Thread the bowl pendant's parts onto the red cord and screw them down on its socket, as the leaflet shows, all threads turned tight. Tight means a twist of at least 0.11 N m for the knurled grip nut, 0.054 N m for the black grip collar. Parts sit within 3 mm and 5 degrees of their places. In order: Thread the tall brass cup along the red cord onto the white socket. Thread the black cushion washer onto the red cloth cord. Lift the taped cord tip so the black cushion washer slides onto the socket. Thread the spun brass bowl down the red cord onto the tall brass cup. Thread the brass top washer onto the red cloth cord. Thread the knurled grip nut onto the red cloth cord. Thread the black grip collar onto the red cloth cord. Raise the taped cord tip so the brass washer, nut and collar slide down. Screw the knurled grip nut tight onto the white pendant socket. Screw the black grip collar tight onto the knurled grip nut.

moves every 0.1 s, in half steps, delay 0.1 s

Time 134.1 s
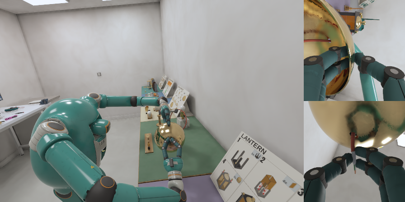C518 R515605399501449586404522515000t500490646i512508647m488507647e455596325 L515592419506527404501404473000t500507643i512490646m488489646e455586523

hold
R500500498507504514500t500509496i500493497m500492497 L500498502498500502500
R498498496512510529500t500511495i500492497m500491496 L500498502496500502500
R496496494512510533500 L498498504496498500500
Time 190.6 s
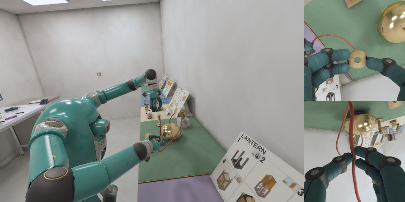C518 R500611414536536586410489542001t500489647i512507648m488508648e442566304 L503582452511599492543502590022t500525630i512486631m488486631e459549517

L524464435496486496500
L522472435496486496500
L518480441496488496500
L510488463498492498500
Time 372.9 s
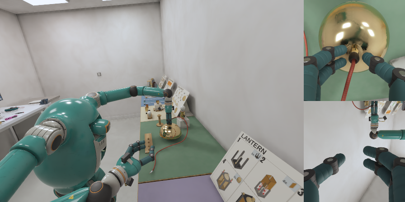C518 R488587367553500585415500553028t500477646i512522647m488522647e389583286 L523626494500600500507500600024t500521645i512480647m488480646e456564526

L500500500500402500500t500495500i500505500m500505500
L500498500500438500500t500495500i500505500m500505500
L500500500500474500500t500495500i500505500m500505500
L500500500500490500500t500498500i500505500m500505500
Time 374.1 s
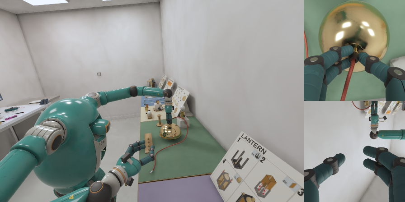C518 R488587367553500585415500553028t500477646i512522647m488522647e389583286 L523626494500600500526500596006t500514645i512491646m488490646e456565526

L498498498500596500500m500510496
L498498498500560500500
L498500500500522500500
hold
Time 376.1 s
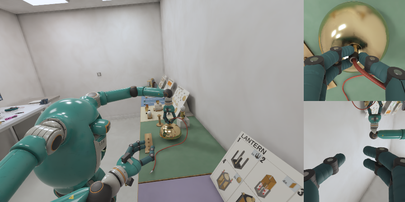C518 R488587367553500585415500553028t500477646i512522647m488522647e389583286 L524626494500600500592500460005t500514645i512492646m488491646e456565526

L498498502500516500500
L498498502500532500500
L498498502500522500500
L498498502500508500500
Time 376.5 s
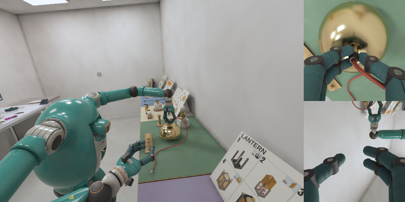C518 R488587367553500585415500553028t500477646i512522647m488522647e389583286 L524626494500600500586500449005t500514645i512492646m488491646e456565526

hold
hold
L498500502500500500500m500509496
L498500502500502500500t500491496i500504498m500504498
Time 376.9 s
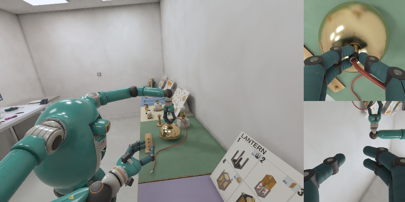C518 R488587367553500585415500553028t500477646i512522647m488522647e389583286 L524626494500600500584500445005t500514645i512492646m488491646e456565526

L498500502500500500500t500500499i500495500m500496500
L498500502500490500500t500507500i500489501m500490501
L498500502500452500500t500507500i500489501m500490500
L498500500500416500500t500507500i500490501m500491500
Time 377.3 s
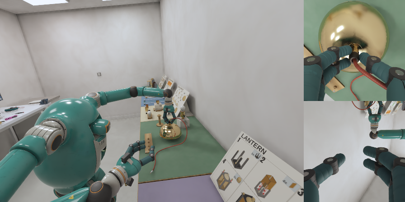C518 R488587367553500585415500553028t500477646i512522647m488522647e389583286 L523626494500600500587500451015t500517645i512486646m488485646e456565526

L500500500500400500500t500505500i500496500m500496500
L500500500500398500500t500502500
L500498500500396500500t500499500
L500498500500396500500
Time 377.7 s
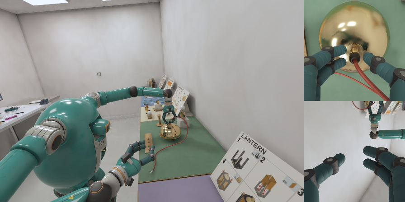C518 R488587367553500585415500553028t500477646i512522647m488522647e389583286 L523626494500600500597500523026t500523645i512480646m488479646e456565526

L500500500500398500500e500492498
L500500500498398500500
L502498500498396500500
L500500500500398500500
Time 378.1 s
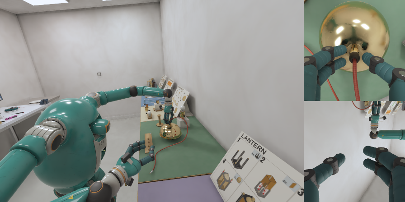C518 R488587367553500585415500553028t500477646i512522647m488522647e389583286 L523626494500600500553500585024t500521645i512480646m488479646e456564526

L500500500500396500500
L500500500500398500500t500496500i500504500m500504500
L500500500498398500500m500505500
L500500500498406500500t500496500i500504500
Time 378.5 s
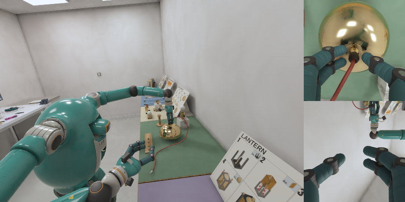C518 R488587367553500585415500553028t500477646i512522647m488522647e389583286 L523626494500600500478500598021t500519645i512481646m488481647e456564526

L500500500500438500500t500496500i500505500m500505500
L500500500500472500500t500496500m500505500
L500498500500490500500t500496500i500505500m500505500
L500500500500502500500t500501500i500505500m500505500
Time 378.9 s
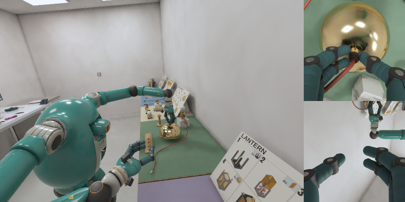C518 R488587367553500585415500553028t500477646i512522647m488522647e389583286 L523626494500600500442500582012t500515645i512486646m488486647e456564526

L500500500500540500500i500505500m500505500
L500500500500582500500i500505500m500505500
L500500500502602500500i500505500m500499500
L500500500502602500500t500494498i500503498m500503498
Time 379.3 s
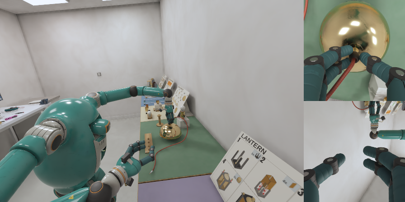C518 R488587367553500585415500553028t500477646i512522647m488522647e389583286 L523626494500600499479501598010t500517646i512490647m488491647e456564526

L500500500500604500500t500489496i500507496m500507496
L500500502500604500500t500485494i500510495m500511495
L500500500500604500500
L498500500500596500500
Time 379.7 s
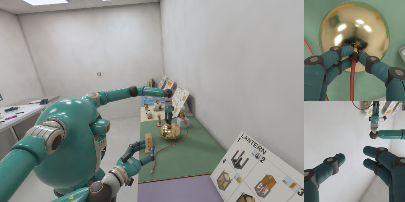C518 R488587367553500585415500553028t500477646i512522647m488522647e389583286 L524626494500600500553500585006t500514645i512491646m488491646e456565526

L498498500500562500500
L498498500500522500500
hold
hold
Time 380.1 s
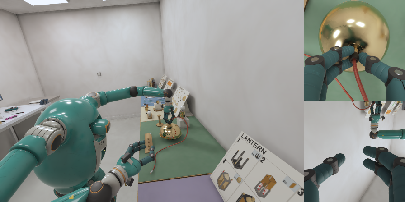C518 R488587367553500585415500553028t500477646i512522647m488522647e389583286 L524626494500600500581500559005t500514645i512492646m488492646e456565526

L498500500500516500500
L498500500502532500500
L498498500502524500500
hold
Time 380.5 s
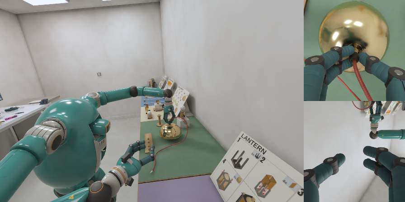C518 R488587367553500585415500553028t500477646i512522647m488522647e389583286 L524626494500600500588500547005t500514645i512492646m488492646e456565526

hold
L498500500500532500500
L498500500500566500500
L498498500500578500500
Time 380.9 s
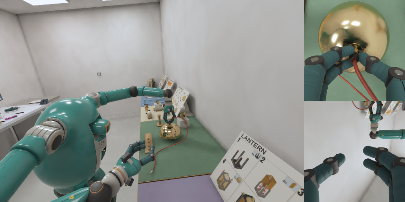C518 R488587367553500585415500553028t500477646i512522647m488522647e389583286 L524626494500600500595500531005t500514645i512492646m488492645e456565526

L498498500500578502500
L498500500500578502500
L498498500500574500500
L498498502500546500500
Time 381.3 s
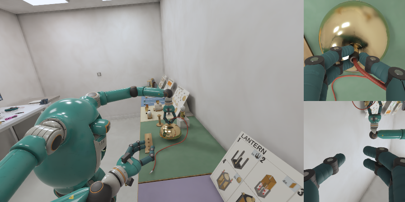C518 R488587367553500585415500553028t500477646i512522647m488522647e389583286 L524626494499600500596500473005t500514645i512491646m488494645e456565526

L500500504500516500500
hold
hold
hold
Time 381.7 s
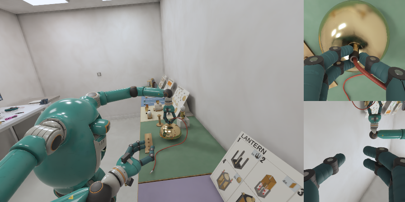C518 R488587367553500585415500553028t500477646i512522647m488522647e389583286 L523626494500600500591500459005t500514645i512490647m488495645e456566526

hold
L500500504502516500500
L500500504502530500500
L500500504500522500500
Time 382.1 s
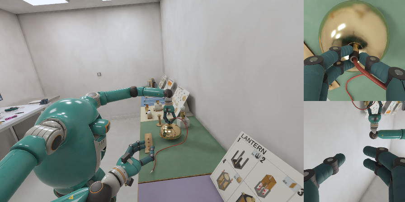C518 R488587367553500585415500553028t500477646i512522647m488522647e389583286 L523626494500600500588500452005t500514645i512490647m488495645e456565526

L500500504500508500500
hold
hold
L500498504500502500500t500489495i500509496m500504498
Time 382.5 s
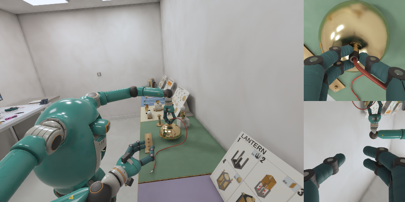C518 R488587367553500585415500553028t500477646i512522647m488522647e389583286 L523626494500600500584500446005t500514645i512490647m488495645e456566526

Lt500496498i500501498m500496500
Lt500504500i500493500m500488502
L500500504502490500500t500507501i500490500m500485502
L500500502500454500500t500508501i500490501m500486502
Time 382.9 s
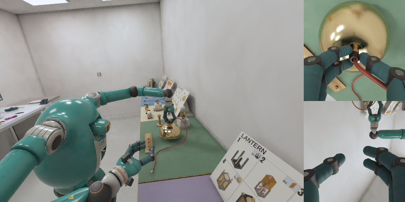C518 R488587367553500585415500553028t500477646i512522647m488522647e389583286 L523626494500600500584500446011t500516645i512487646m488489646e456565526

L500500498500418500500i500494500
L500500498500400500500t500505500m500497500
L500500500500396500500t500501500
L500500500500398498500t500499500m500501500
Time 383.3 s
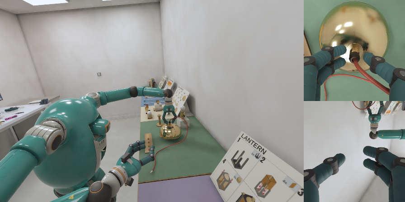C518 R488587367553500585415500553028t500477646i512522647m488522647e389583286 L523626494499600500600501504028t500524646i512479646m488478647e456565526

L500500500500398500500m500501500
L500500500500398500500
L500500500500396500500t500495500i500503501m500505500e500492502
L500500500498398500500t500494500i500504501m500506500
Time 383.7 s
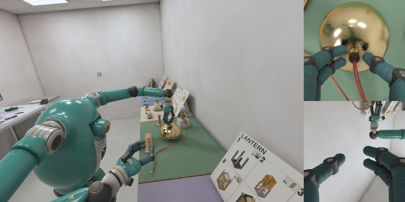C518 R488587367553500585415500553028t500477646i512522647m488522647e389583286 L523626494500600500569500573026t500522646i512479646m488479647e456565526

L500500500498404500500i500505500
L500496500500438498500t500494500i500506500m500506500
L500498500500474500500t500494500i500506500m500506500
L500500500500490500500t500499500i500506500m500506500
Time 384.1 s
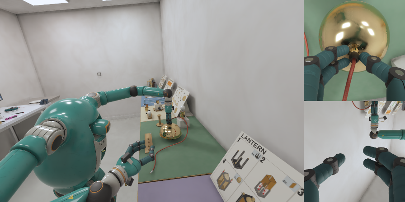C518 R488587367553500585415500553028t500477646i512522647m488522647e389583286 L523626494500600500519500598014t500516646i512485647m488486647e456564527

L500500500500498500500i500506499m500506499
L500500500500520500500i500506499m500501499
L500500500500544500500i500506499
L500500500500554500500t500494498i500502499m500503499
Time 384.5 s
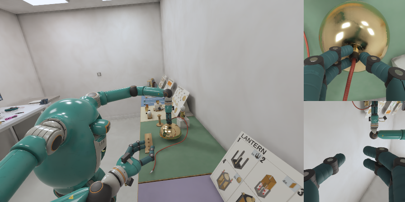C518 R488587367553500585415500553028t500477646i512522647m488522647e389583286 L523626494500600500527500596010t500516646i512490647m488490647e456564526

L500500500500554500500t500488495i500506497m500508497
L500500500500556500500t500485494i500508496m500511496
L500500500500552500500
L500500500502532500500
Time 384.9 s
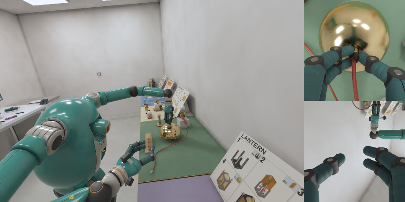C518 R488587367553500585415500553028t500477646i512522647m488522647e389583286 L523626494500600499563501577006t500514645i512491646m488491646e456565527

Li500508496
Lt500485494i500510496m500511496
Lt500484492i500511495m500512495
L498500500500504500500t500483492i500512495
L498500500500518500500
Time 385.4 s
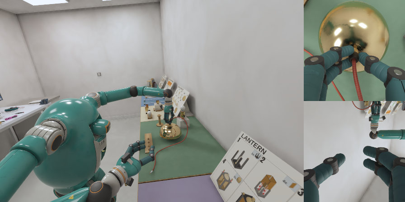C518 R488587367553500585415500553028t500477646i512522647m488522647e389583286 L524626494500600500570500571005t500514645i512491646m488491646e456565526

L498500500500530500500
L498500500500522500500
hold
L498500500
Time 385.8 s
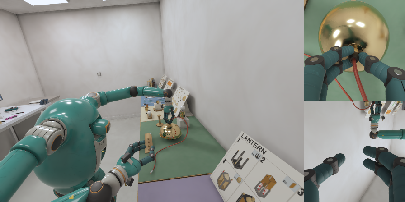C518 R488587367553500585415500553028t500477646i512522647m488522647e389583286 L524626494500600500580500560005t500514645i512491646m488492646e456565526

hold
Lt500487494i500509496m500508496
Lt500496498i500503499m500503499
Lt500501500i500499500m500499500
Lt500502500i500498500m500498500
Lt500502500i500497500m500496500
Lt500503500i500496500m500495500
Lt500507499i500490500m500488500
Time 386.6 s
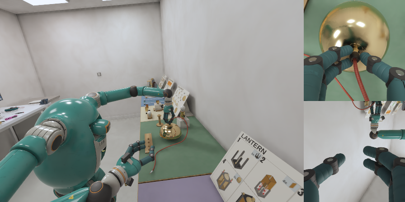C518 R488587367553500585415500553028t500477646i512522647m488522647e389583286 L523626494500600500580500560011t500517646i512489646m488490646e456565526

Li500492500m500487500
Lt500503500m500492501
Li500497500
L500498502500502500500t500504500i500493500m500495500
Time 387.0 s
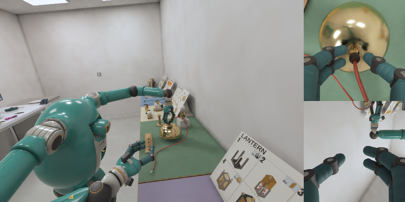C518 R488587367553500585415500553028t500477646i512522647m488522647e389583286 L523626494500600500580500560026t500523645i512481646m488479646e456565527

L495496510500506500500
L491494519500510500500t500504500m500496500
L488494525500512500500
L486492527500512500500
